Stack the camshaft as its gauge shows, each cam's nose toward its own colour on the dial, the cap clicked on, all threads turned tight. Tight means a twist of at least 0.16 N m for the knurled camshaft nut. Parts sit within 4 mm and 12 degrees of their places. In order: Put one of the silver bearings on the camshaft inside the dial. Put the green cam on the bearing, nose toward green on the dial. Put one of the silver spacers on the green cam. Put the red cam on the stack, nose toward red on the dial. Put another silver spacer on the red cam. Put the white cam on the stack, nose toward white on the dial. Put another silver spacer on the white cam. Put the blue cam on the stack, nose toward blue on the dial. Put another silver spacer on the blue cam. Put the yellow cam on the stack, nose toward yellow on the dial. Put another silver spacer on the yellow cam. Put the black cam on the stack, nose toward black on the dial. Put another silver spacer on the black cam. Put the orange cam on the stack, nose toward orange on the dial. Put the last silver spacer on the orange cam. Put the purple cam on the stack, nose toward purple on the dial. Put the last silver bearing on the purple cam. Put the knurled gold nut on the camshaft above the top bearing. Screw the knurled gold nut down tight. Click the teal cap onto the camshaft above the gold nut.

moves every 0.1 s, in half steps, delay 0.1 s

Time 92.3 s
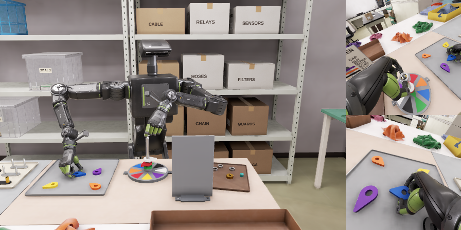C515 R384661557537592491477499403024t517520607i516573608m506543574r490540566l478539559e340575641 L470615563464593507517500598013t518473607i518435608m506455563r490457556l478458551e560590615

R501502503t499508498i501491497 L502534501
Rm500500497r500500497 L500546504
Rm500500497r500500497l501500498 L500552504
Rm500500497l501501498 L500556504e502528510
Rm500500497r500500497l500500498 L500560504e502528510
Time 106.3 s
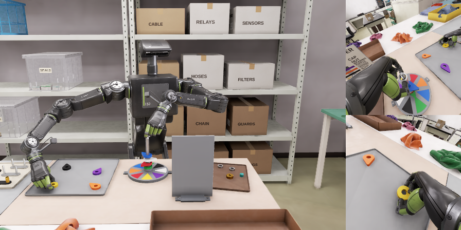C515 R366661531537592511533498406024t517520607i516573607m506543574r490541566l478539559e352591616 L470615563463593506517501599013t517473607i518435608m506455563r490457556l478458551e561586615

Rm500500497r500500497 L501536503
Rt499509498i501490497m500500497r500500497l501501497 L503544504
Rm500500497 L503548504
Rm500500497r500500497 L503552504
Rm500500497r500500497l500500498 L503552504
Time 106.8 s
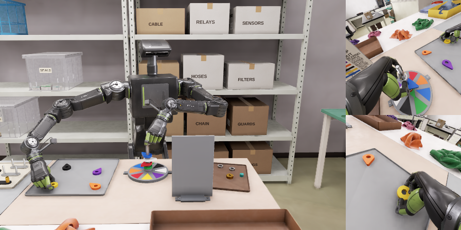C515 R366661531537592512533499406023t518520606i517572607m506544569r490541561l479540555e352591616 L470626563463593506517501599013t517473606i518434608m506455563r490457556l478458551e561592616

L504546502e497522505
Rm500500497r500501497l500500498 L503534504e498514504
L503520504e497508501
L503512504
Rm500501498r500501499l500501499 L503510504
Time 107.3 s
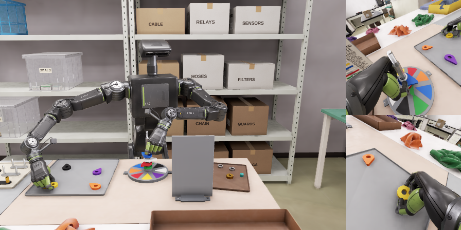C515 R366661531537592512533499406023t518520606i517572607m506544565r490541557l479540552e352591616 L470637563464593506517501599013t517473606i518434608m506455563r490457556l478458551e561598618

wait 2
Rr499501499l500501499
hold
R503500504 Lt500495498i501508496
R503488504 Lt500498500i500503499
R504476505 L503496504t500501500i500499500
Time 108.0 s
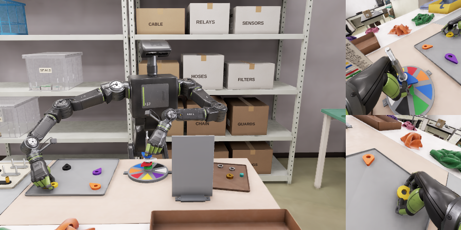C515 R366661531537592512533499406024t518520606i517572607m506545563r490543556l478542551e352591616 L470638563463593506517501599013t517473606i518434608m506455563r490457556l478458551e561598618

R509458505498498499500t499507498i501492498e491476509 Lt500504501i500497500
R520450508498494499500t500504499i501494499 L501494503t499506500i499495500
R545448514498488499500t500503499i501495499l500500501 L501486503t499507500i499494499m500501505r500502504l500502504
R568452521500482500500m500500501r500500501 L506476501t500503499m500502507l500501503
R577450524500480500500 L524474497m500501508r500502507l501502506
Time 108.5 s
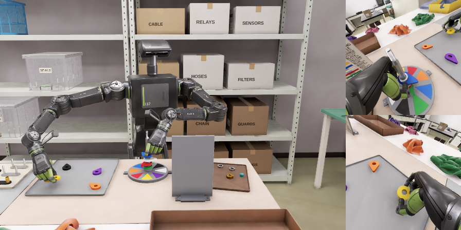C515 R371651533537592513538498407024t517520607i517572608m506545563r490543556l478542551e349586620 L470637563464593506517500599021t516478607i517429608m506455563r490457556l478459551e562598618

R583450527500478500500t500504498i501494498 L548476493i500500501m500500506r500500504l501501503
R583450527500478500500t500505499i501493498r500500499 L575486494500496500500t500499500i500501500m500500505r500500502l500500502
R586450526500478500500t500506498i501492497m500500499 L593498499500492500500r500500502l500500502
R584450525500478500500t500507498i501491497r500501499 L600510502500486500500r500500502l501501502e561496547
R583450527500478500500t500504499i501494499l501500499 L600514507500482500500l501501503
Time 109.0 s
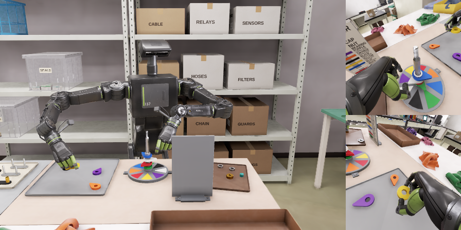C515 R392639539533593519555498417024t517520607i517572608m506545564r490542556l478542551e347582622 L485633561464593505514501599022t517479606i517428608m506456574r490459563l478460557e572595624

R583452527501478498500t500503499i501495499 L598518510500480500500r500500502
R584452525501476498500l501500500 L600520511500480500500
R584450525500476500500m500500501r500500501e515492472 L601518509500480500500r500501501
R586450526500478500500l500500501 L601518509500480500500
R583450527500478500500 L601516509500482500500
